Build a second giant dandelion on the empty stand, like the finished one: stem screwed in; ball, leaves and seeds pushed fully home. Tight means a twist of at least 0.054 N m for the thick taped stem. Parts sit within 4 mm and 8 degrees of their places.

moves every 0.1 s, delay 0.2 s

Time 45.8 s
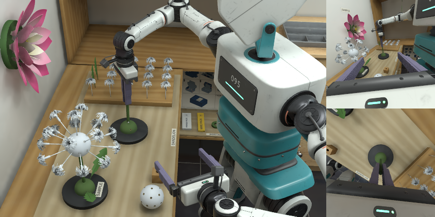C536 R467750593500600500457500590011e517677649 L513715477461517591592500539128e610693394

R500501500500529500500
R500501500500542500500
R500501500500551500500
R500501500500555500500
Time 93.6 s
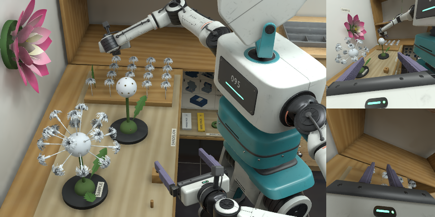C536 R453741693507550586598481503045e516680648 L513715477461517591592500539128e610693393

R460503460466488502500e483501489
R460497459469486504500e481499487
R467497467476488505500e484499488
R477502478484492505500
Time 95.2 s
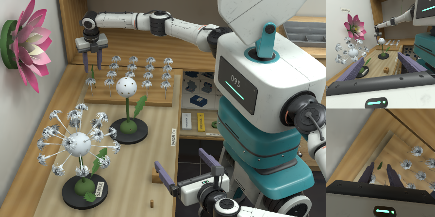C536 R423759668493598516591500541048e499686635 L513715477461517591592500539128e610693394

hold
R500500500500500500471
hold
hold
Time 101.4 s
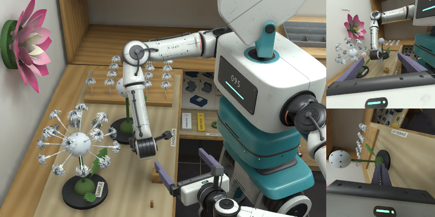C536 R479765564486550586518586453003e478676556 L513715478461517591592500539128e609693394

R498504504
R498503505
R498502505
R499502504
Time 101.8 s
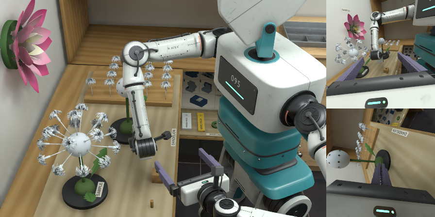C536 R478766566486550586518586453003e478677557 L513715478461517591592500539128e609693394

hold
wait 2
R500500501
hold
R500501501
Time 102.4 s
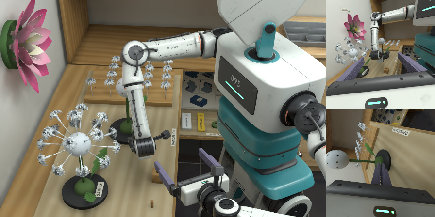C536 R477767567486550585518586453003e478677558 L513715478461517591592500539128e609693394

hold
hold
hold
R500500501
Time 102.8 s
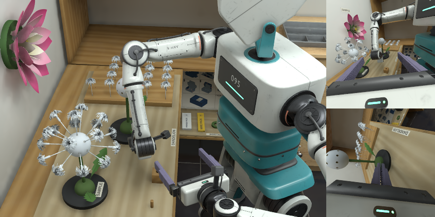C536 R477767567486550585518586453003e478677559 L513715478461517591592500539128e609693394

hold
R500500501
hold
hold
R499501501
R499501502
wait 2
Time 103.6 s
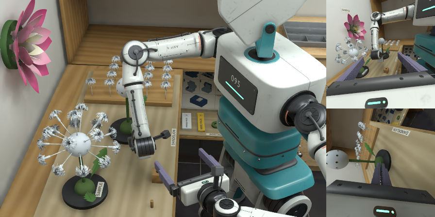C536 R477767568486550585518586452003e477677559 L513715477461517591592500539128e609693394

R500501501500500500527
hold
hold
hold
hold
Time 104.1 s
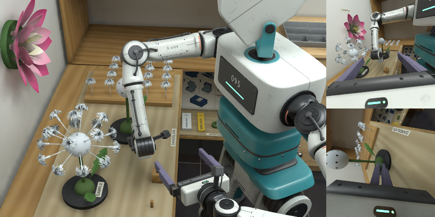C536 R477768568486550585518586453018e477677559 L513715477461517591592500539128e609693394

hold
R500498497
R501495491
R502492486
R503490483
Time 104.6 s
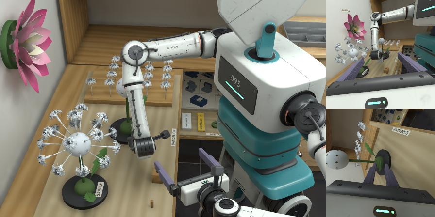C536 R477767567486550585518586452030e477677559 L513715478461517591592500539128e609693394

R505487483500499497500
R508483485499498493500
R513482497498497486500e498482509
R519486518496495476500
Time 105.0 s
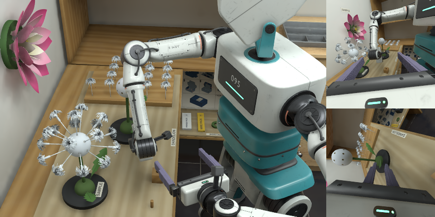C536 R479762560487551585521585452030e478676555 L513715477461517591592500539128e609693394

R524493536493494470500
R529500547490493467500
R533506551487493466497
R536511550486493467500
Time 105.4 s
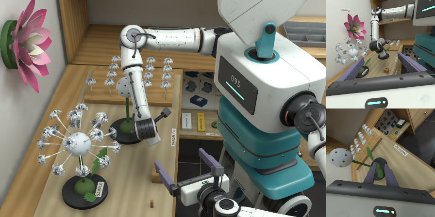C536 R488757570501561580554567449030e476668568 L513715477462517591592500539128e609693394

R536516549485492471500e516512579
R535521548485492476500e527526583
R529523550487491481500e540534583 Le500500500
R521522554490489487500e550530574
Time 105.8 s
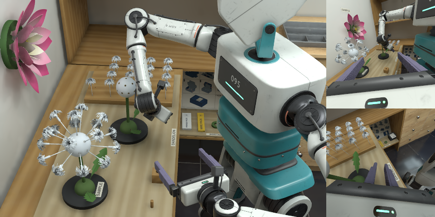C536 R502762589521571567580527447027e479669603 L513715477461517591592500539128e609693394

R511516559495487491497e552518560
R501508562501483495500e549508546
R491499561505480498500e543502533
R482492557508478499500e535497524
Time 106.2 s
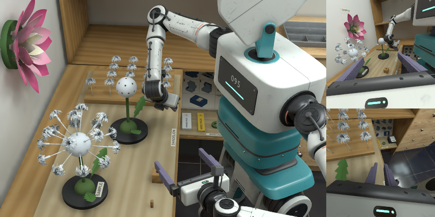C536 R511771616526575561592500462024e499681636 L513715478462517591592500539128e609693394

R482495546508482499500e526497515
R489504533506490500500
R496510522
R499512516
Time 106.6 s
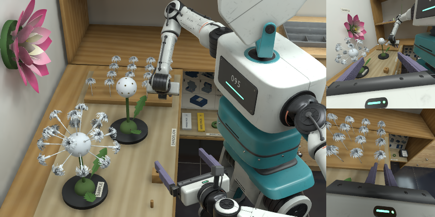C536 R506770638509568572599500488024e516681648 L513715478461517591592500539128e609693394

R501512514
R501512513
R501509509
R501504504
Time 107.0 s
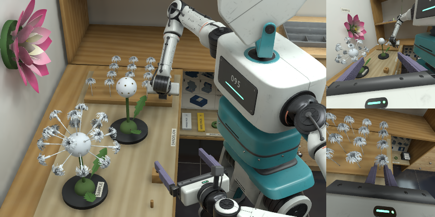C536 R505775646508567574599500489024e519681649 L513715478461517591592500539128e609693394

R500501501500500500500
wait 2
R500500499500500500476
hold
R500500500
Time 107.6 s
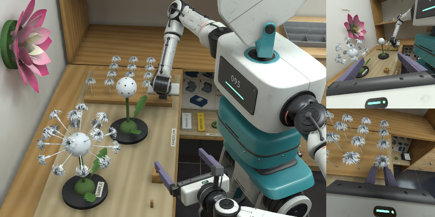C536 R506777647508567574599500489024e519681649 L513715478461517591592500539128e609693394

hold
hold
R500500500
hold
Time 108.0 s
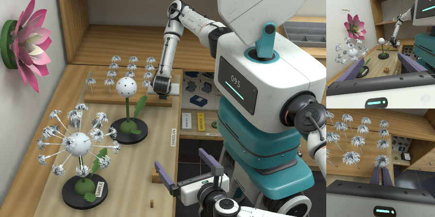C536 R506777647508567574599500489007e519681649 L513715478461517591592500539128e609693394

hold
R500492500
R500483500
R500474500e519493509
R497466503501498501500e524489509 Le500500500
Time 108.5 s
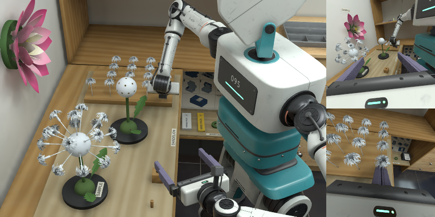C536 R505776647508567574599500490001e520680650 L512715478461517591592500539128e609693394

R490458511503494502500
R481452520506489504500
R472450527509484505500
R465451531512480505500
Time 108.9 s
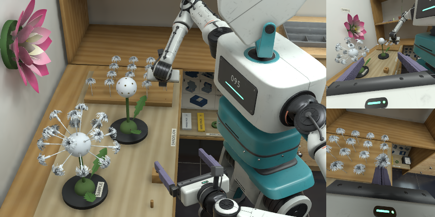C536 R502759650501565576600503496001e532676654 L513715477462517591592500539128e609693394

R457453531516475505500e531483501
R451456527519472505500e526482500
R449462520522470504500e514482498
R450467511524470502500e504481498
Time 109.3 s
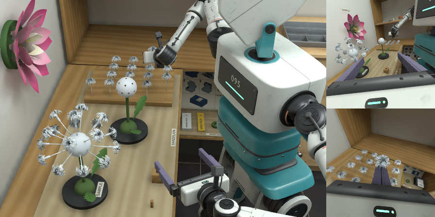C536 R486738663471549582595507529001e548669656 L513715478462517591592500539128e609693394

R454475500525470500500e494486497
R458482491526470499500e488490497
R464490482527471499500e482496498
R470495475527473498500e479501498
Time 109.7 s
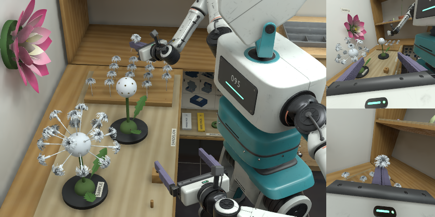C536 R466724667435520574574491567001e551661655 L513715477461517591592500539128e609693394

R477499468528474498500e479504499
R483503462529474498500
R491507457529475498500
R498510453529475498500
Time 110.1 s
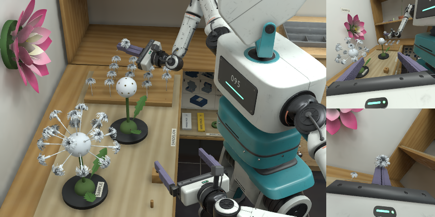C536 R454722655411497545542457580001e543661655 L513715477461517591592500539128e609693394

R507511451529475499500
R515513449529476500500
R525514448529476501500
R533514447529475501500
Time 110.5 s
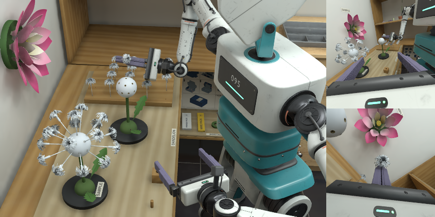C536 R454727634401488505513423563001e534664654 L513715478461517591592500539128e609693394

R541512450528475502500
R548510452527476502500e502493499
R554507456526477503500e508488500
R555503460524477504500e508483499
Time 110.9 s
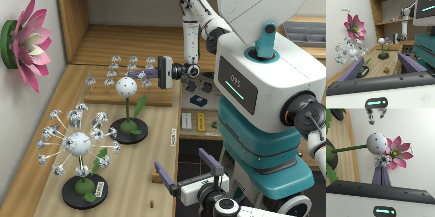C536 R470733612407493465498403526001e530665653 L513715478461517591592500539128e609693394

R549499466520479504500
R539498471516482503500
R519498478510488502500
R499498485505494501500
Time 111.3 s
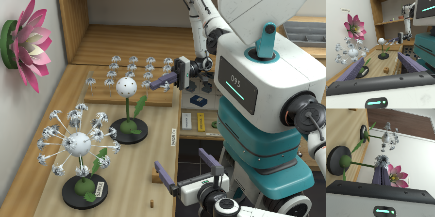C536 R492734596422505437500400492001e533659652 L513715478462517591592500539128e609693394

R489499491
R487499495500499500500
R488499499
R491500501
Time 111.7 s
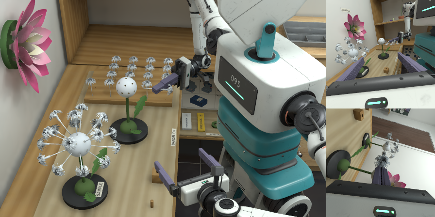C536 R492734590428509431503401485001e534655652 L513715478461517591592500539128e609693394

R495500500
hold
hold
hold
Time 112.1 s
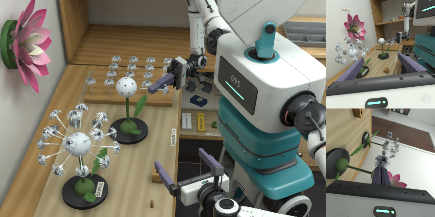C536 R489734589428509431503401485001e535654652 L513715478461517591592500539128e609693394

R497500501
R493500501
R492499501
R494499501
R493500501500501500500
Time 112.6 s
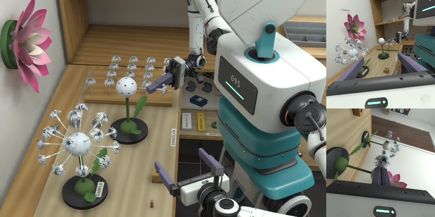C536 R487733590428508431503401485001e535654652 L513715478461517591592500539128e609693394

R491501501
R490500501
R491498501
R494500501
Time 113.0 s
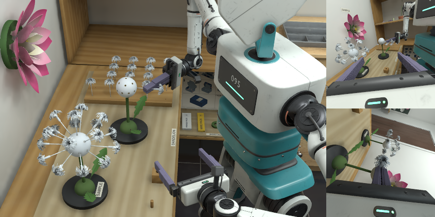C536 R484733590428508431503401485001e535654652 L513715477461517591592500539128e609693394

R497502501
R499502501
R501501501
hold
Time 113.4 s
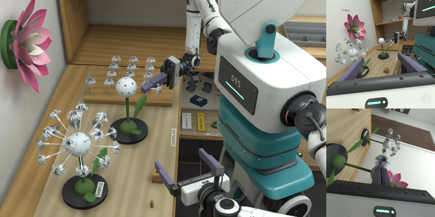C536 R482733590428508431503401485001e535654652 L513715477461517591592500539128e609693394

hold
hold
R500500501500500500513
hold
hold
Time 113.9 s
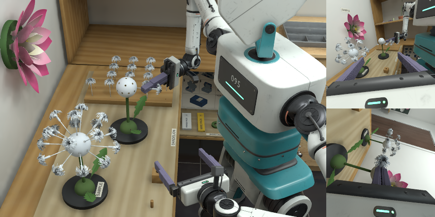C536 R483733590428508431503401485001e535654652 L513715477461517591592500539128e609693394

hold
R500500500500501500500
R500500499
hold
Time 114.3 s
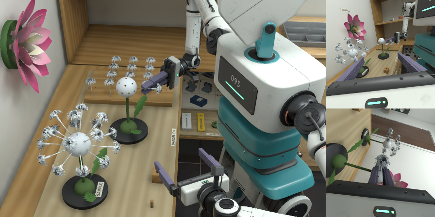C536 R483733590428508431503401485014e535654652 L513715478462517591592500539128e609693394

hold
hold
R506499506
R513498513500500499500
R521495524497502498500
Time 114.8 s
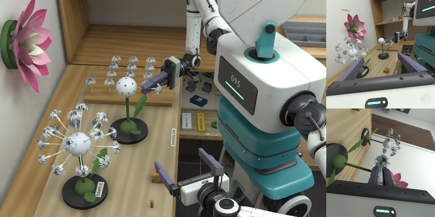C536 R483733590428508432503401485014e535654652 L513715478461517591592500539128e609693394

R525491533493506495500
R516488535486512491500
R504489533479518488500
R495495530474521486500
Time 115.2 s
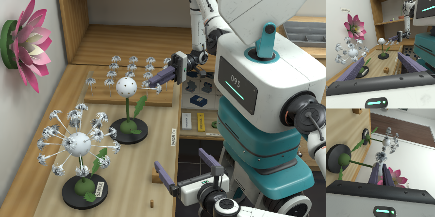C536 R491731600425508434498401490014e536651651 L513715478461517591592500539128e609693394

R490502527472522486503
R489510526472523487500
R490517526472524488504e498519506
R492523527472524489500e494523505
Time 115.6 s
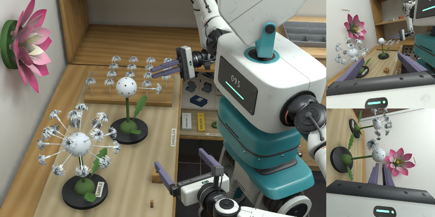C536 R490729613410505457481406529014e535652651 L513715478461517591592500539128e609693394

R494527528472524490500e492525504
R497531528473525490500e486526501
R500533528474526491503e482528498
R505536527475528492500e482529497
